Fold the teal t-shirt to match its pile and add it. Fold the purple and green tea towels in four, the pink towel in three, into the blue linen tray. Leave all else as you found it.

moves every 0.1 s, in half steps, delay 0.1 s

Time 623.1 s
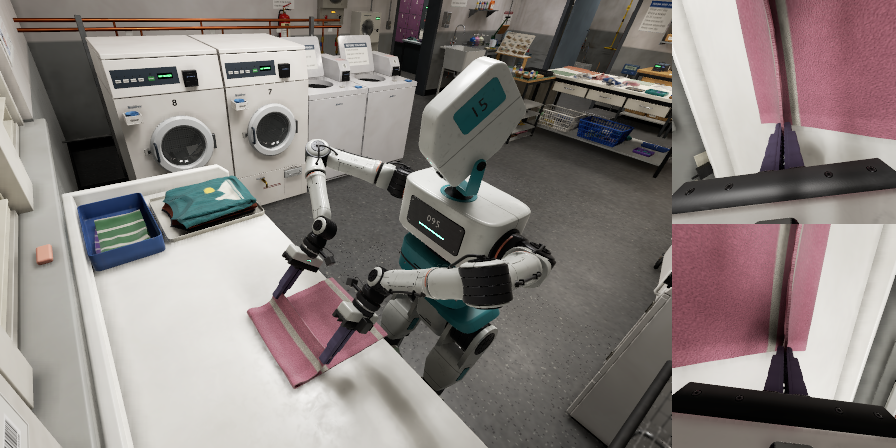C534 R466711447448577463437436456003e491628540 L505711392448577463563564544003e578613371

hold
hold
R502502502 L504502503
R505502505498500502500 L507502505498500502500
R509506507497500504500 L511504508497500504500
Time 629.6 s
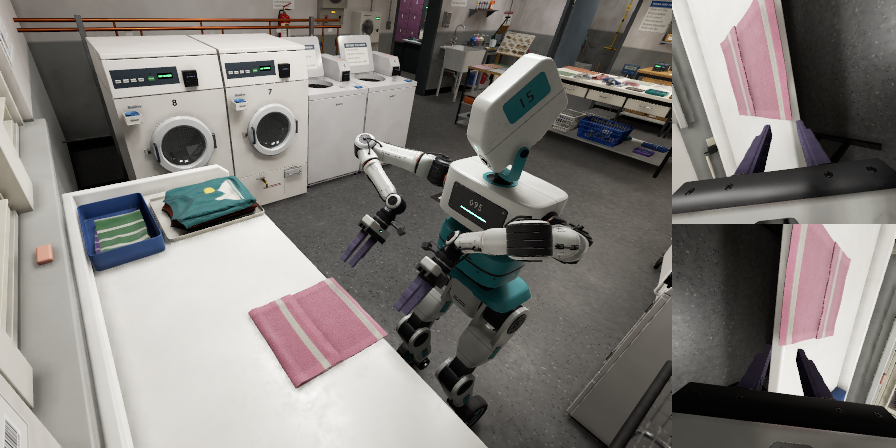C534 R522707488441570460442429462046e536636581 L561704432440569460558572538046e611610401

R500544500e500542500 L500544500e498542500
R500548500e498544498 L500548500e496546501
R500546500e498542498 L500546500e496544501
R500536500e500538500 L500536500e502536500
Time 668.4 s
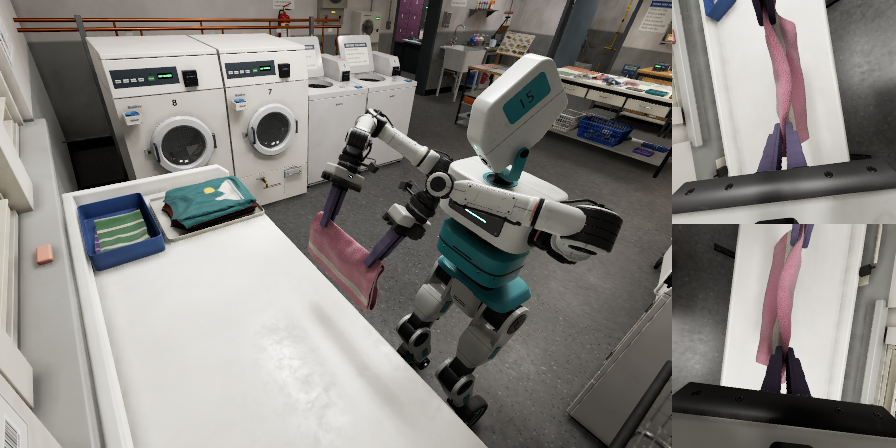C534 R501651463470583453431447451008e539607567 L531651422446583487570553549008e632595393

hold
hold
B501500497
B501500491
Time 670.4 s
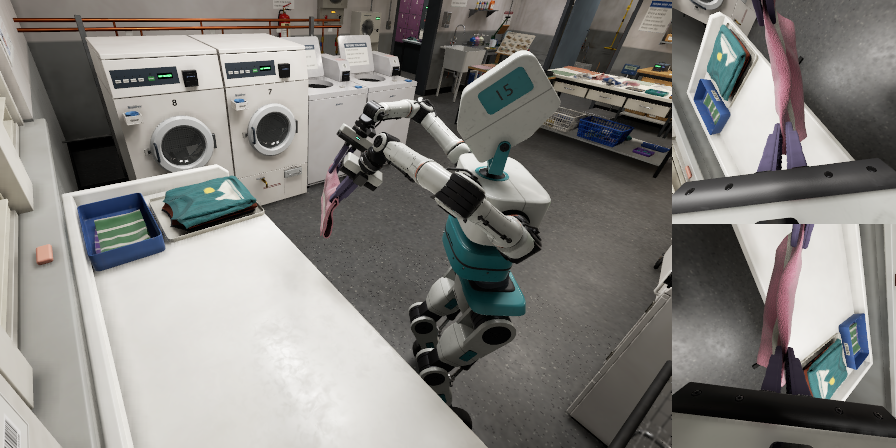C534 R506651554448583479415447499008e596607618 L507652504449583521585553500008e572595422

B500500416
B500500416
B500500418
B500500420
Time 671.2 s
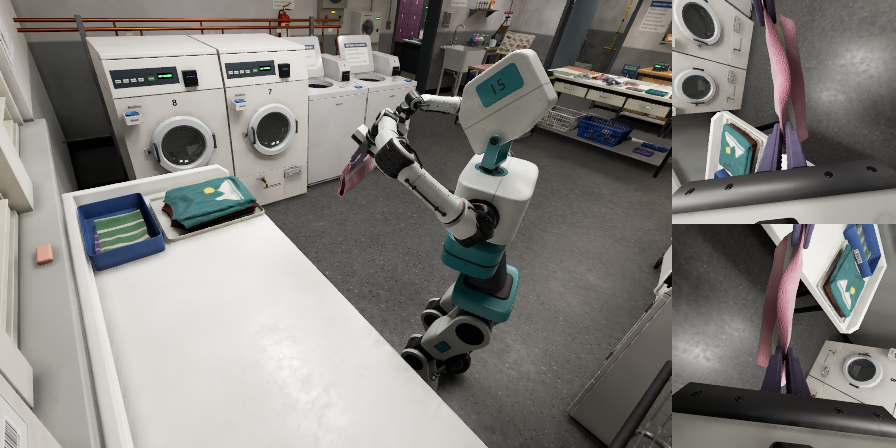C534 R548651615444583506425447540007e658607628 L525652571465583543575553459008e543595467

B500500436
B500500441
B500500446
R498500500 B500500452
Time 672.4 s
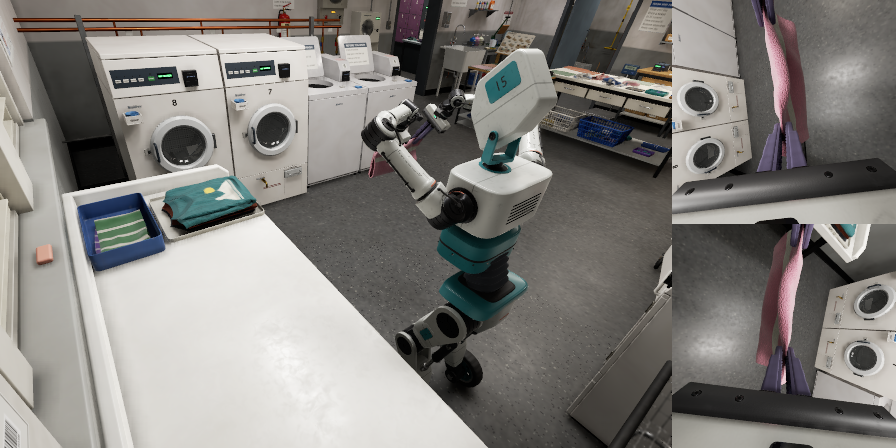C534 R597651644451583526445447565007e704607615 L559652611483583553555553435008e538595508

B518500500
R497502504 B528500500
B537500500
B545500500
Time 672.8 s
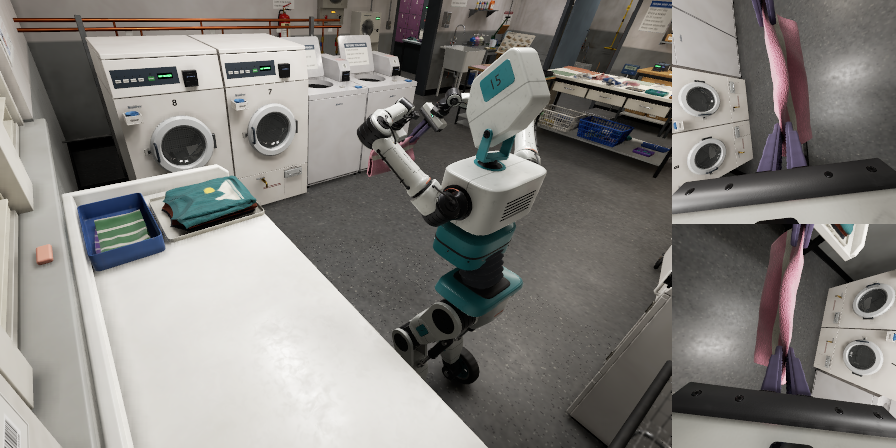C534 R593651649451583526445447565007e699607621 L555651617483583553554553435008e533595513

B552500499
B557500499
B562500499
B566500500
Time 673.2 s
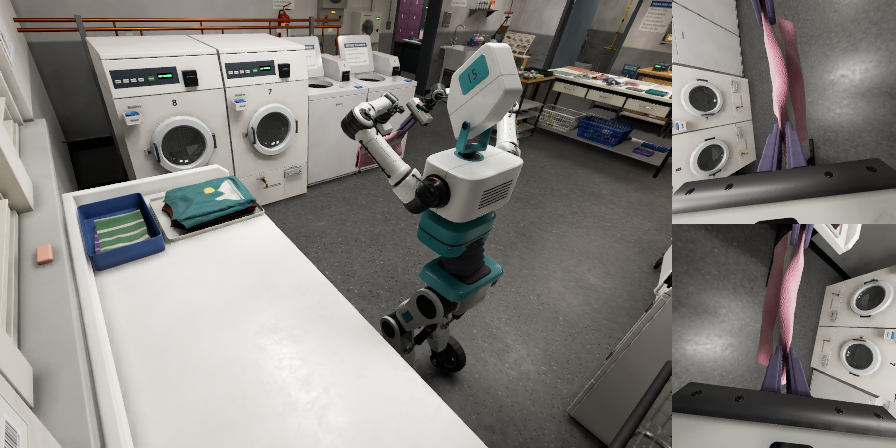C534 R580651667451583526445447565007e687607639 L542651635483583553554553435008e520595531

B568500500
B568500499
B568500499
B566500499
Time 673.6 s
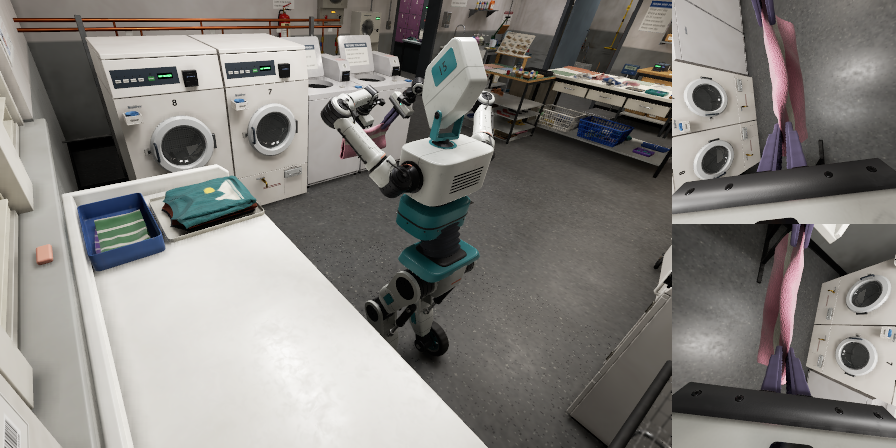C534 R565651688451583526445447565007e669607662 L527652656483583553554553435008e503595555

B563500500
B558500500
B552500499
B545500499
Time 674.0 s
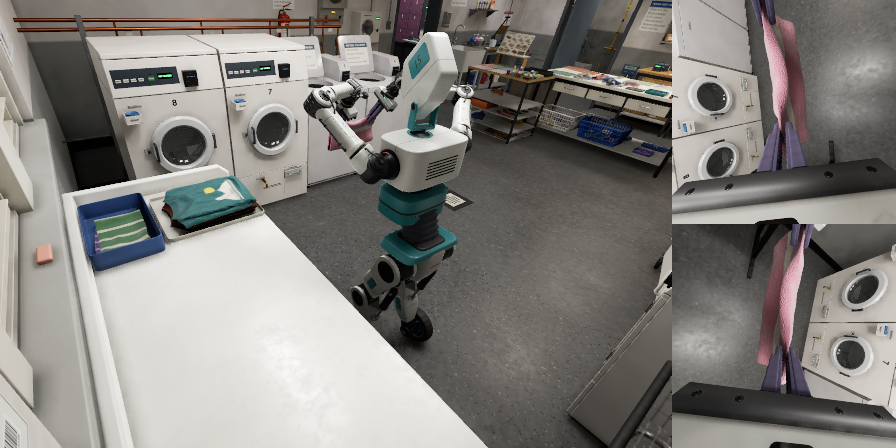C534 R547651714451583526445447565007e653607685 L509652681484583553554552434008e487595578

B538500500
B530500500
B520500500
B510500500
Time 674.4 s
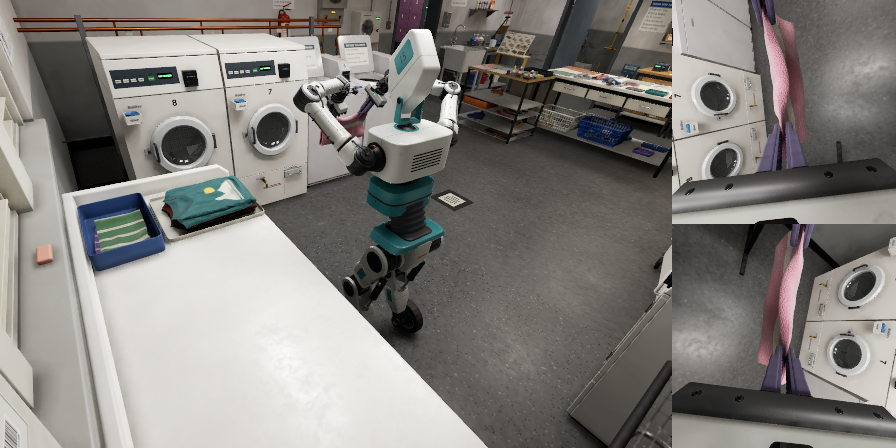C534 R537652728451583526445447565007e643607699 L499652696484583553554552434008e477595592

B504500501
B503500506
B506500513
B511500521
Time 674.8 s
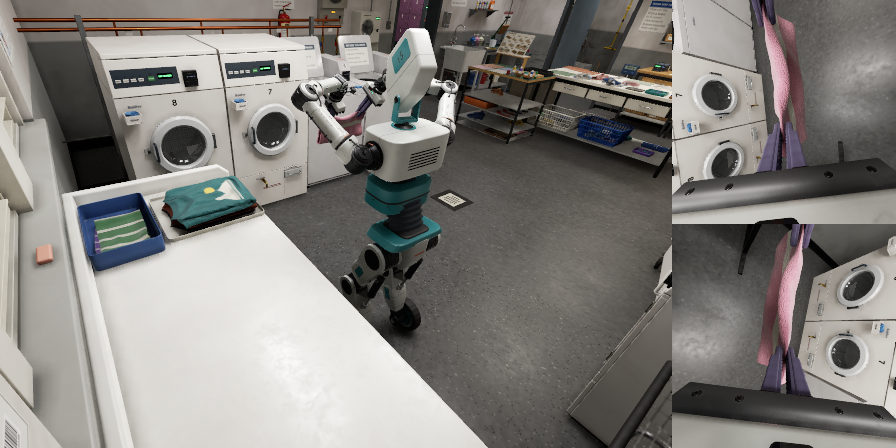C534 R534651730451583526445447565007e641607701 L497651697483583553554553435008e475595594

B515500528
B519501534
R498500500 L498500500 B522501541
R496500499 L496500499 B525501547
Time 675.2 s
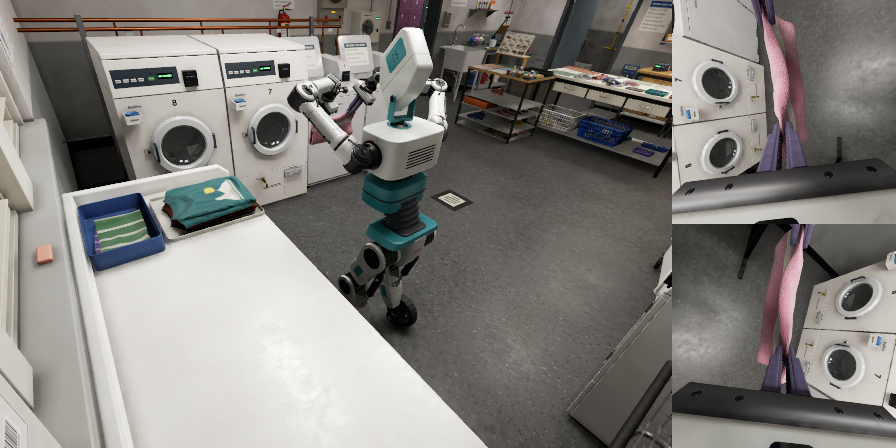C534 R522651730449583523441447561007e628607710 L487651695480583552558553438008e471595590

B527501553
R498500500500498500500 L498500498500498500500 B530502558
B532502563
B535502567
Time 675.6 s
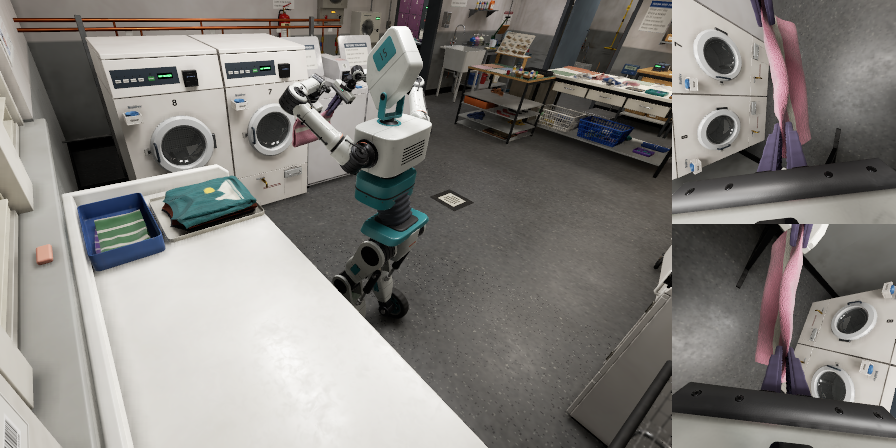C534 R490651727446583514431447550007e600607724 L461651686471583547568553449008e464595580

B537502571
B539503575
R498500498 B540503578
B541503580
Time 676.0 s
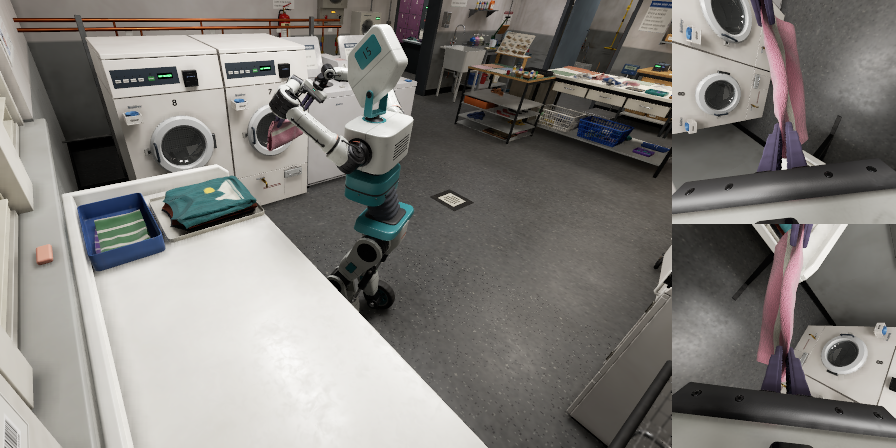C534 R451651715444583501422447534007e559607736 L432651669461583540577553465007e458595566

B542503582
B543503583
B544503584
B544503584
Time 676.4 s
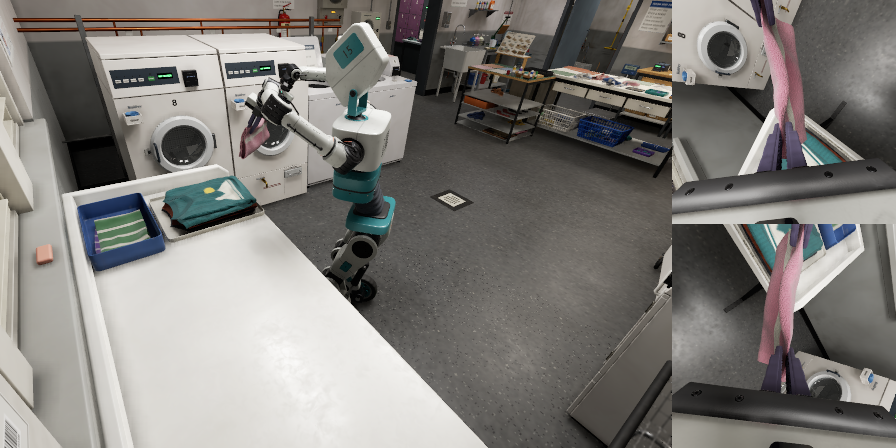C534 R411651691446583488416447514007e511607739 L404651642453583529584553485007e454595549

L500500498 B543504583
L500500498500498500500 B542504582
B541503580
B540502577
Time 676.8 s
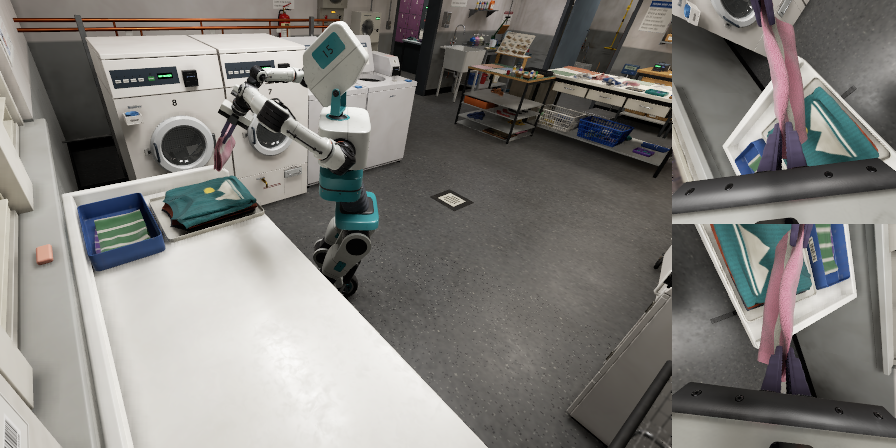C534 R377651658451583474415447492007e462607729 L383652608447583516585553507007e455595531

B539502574
B537503571
B535503567
B532502563
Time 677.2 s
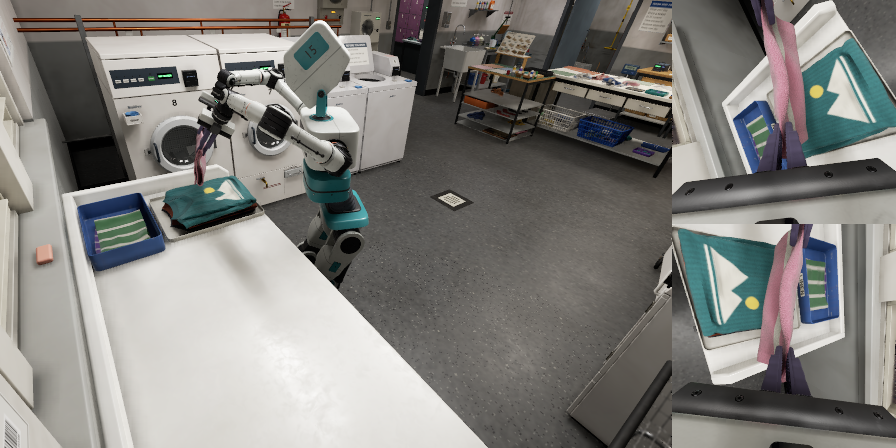C534 R355651621458583464419447473007e421607710 L371652574445583504581553526007e459595516

R502500502 B529501558
B527501552
L500498502 B524501546
L500500502 B521501540
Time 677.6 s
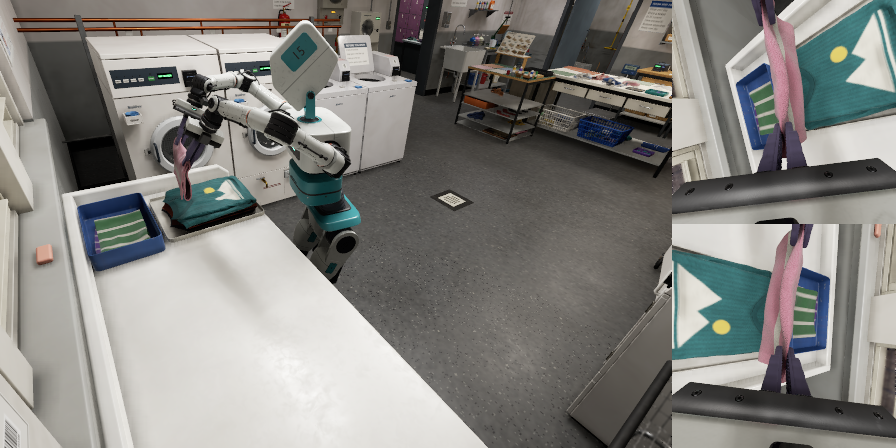C534 R344651590465583457425447459007e393607689 L369652546445583494575553540007e466595505

R502498502 B517501533
B514500526
L500498502 B510500520
R500500502 B507500513
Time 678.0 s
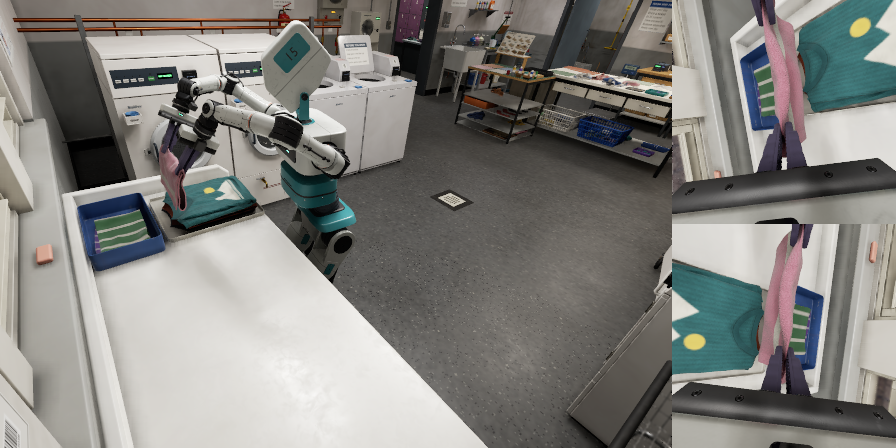C534 R340651571469583454430447452007e379607674 L369652530446583488570553548007e470595499

R500500502 B503500506
hold
hold
hold
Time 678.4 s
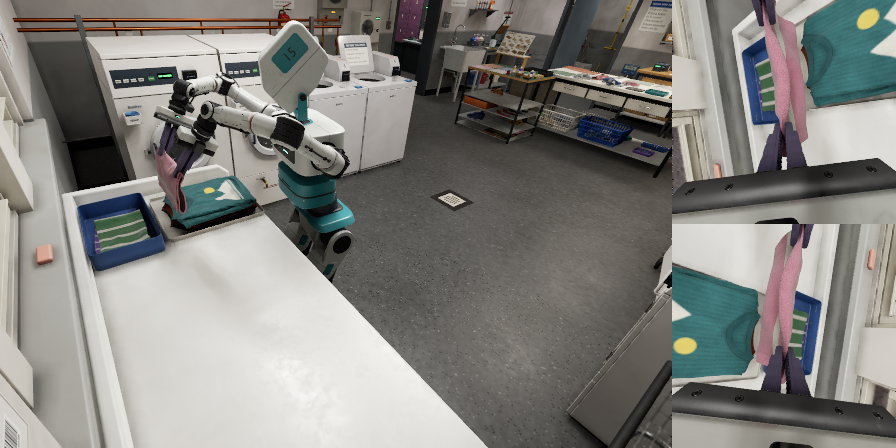C534 R340651567471583453431447450007e376607671 L369652527446583487569553550007e471595498

R500500500
L500500500502500500500
hold
hold
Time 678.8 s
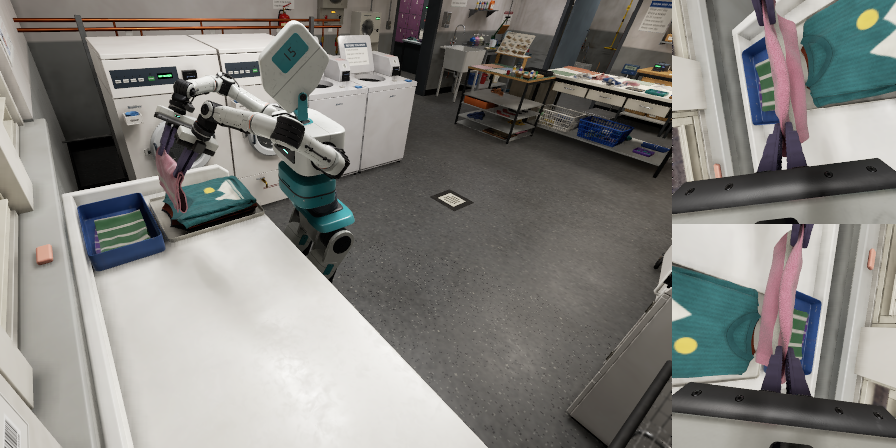C534 R340651567470583453431447450007e376607671 L369652527446583487569553549007e471595498

hold
hold
hold
hold
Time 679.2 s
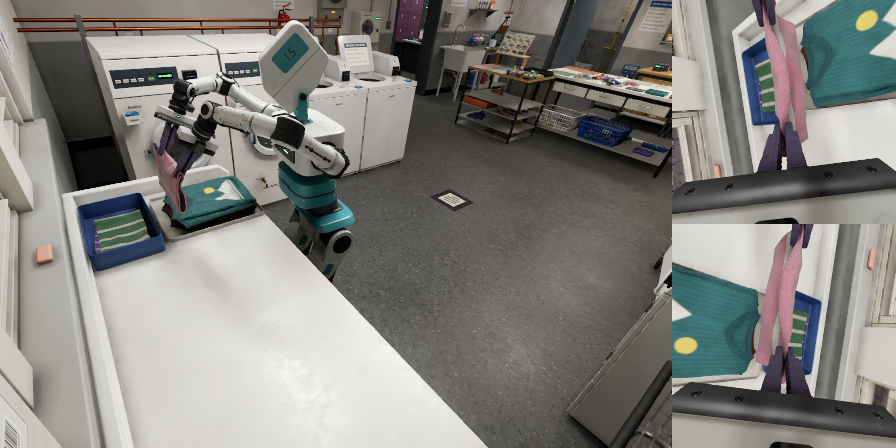C534 R340651567470583453431447450007e376607671 L369651527446583487569552550007e471595497

hold
hold
hold
hold
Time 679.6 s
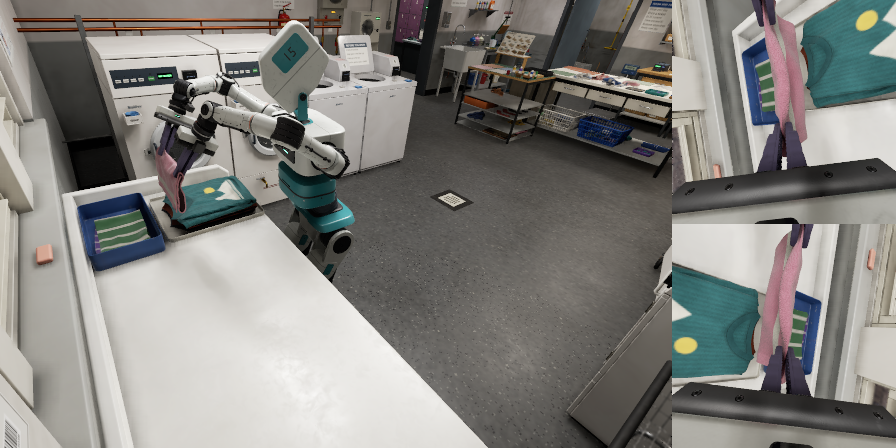C534 R340651567470583453431447450007e376607671 L369651527446583487569552550007e471595497

R486500498500500502500 L486500498498500502500
R472500498497500504500 L472500498497500506500
R454502496495500507500 L454502496495498507500
R442500494493500509500 L445500492495498509500
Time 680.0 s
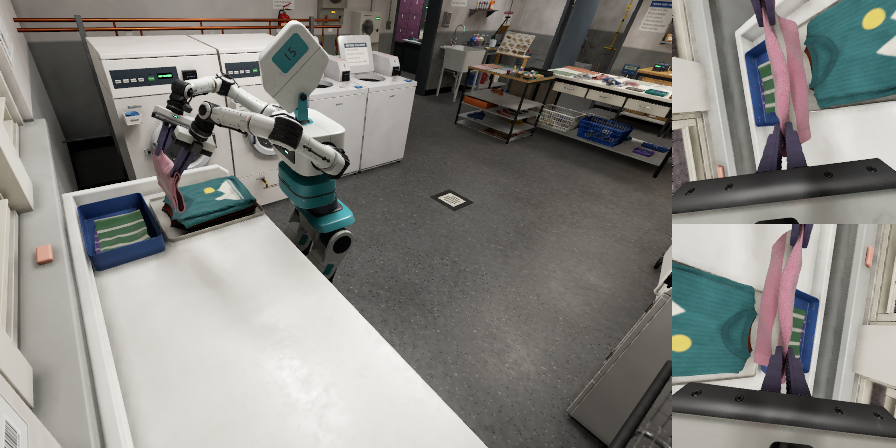C534 R336651566469582452432445451007e375608671 L365652526444582486568555549007e469596498

R439500491492500511500 L441500492492500511500
R441500490492500511500 L441500490492500511500
R443500488494500511500 L443500488492500511500
R443500488492500511500 L443500488492500513500
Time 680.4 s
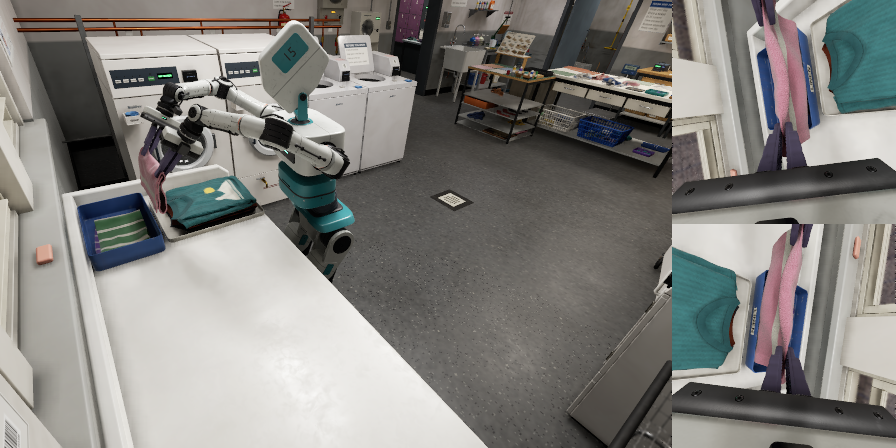C534 R324652565464577448436439454007e374611670 L354652525440578482565561546007e462598503

R445502486492500511500 L445500486492500513500
R446502484492500513500e494506487 L446502484492500511500
R448502483492502513500 L448502483492500511500
R450502481492502511500 L450502481492500511500
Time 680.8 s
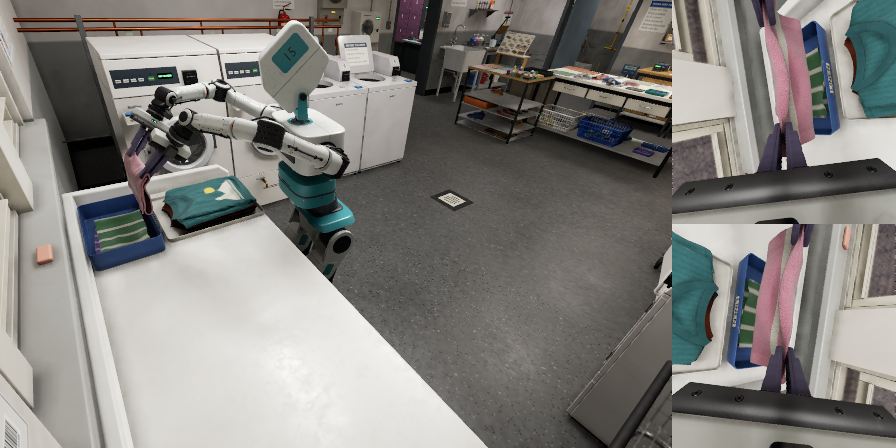C534 R311652561457571444441431458007e372613667 L340652521433571478560569542007e455601506

R452504479492500511500 L450500479492500513500
R453502477492500511500 L453504477492500513500
R453508477492500511500 L455508476492500513500
R455512476490500513500 L455512474492500513500
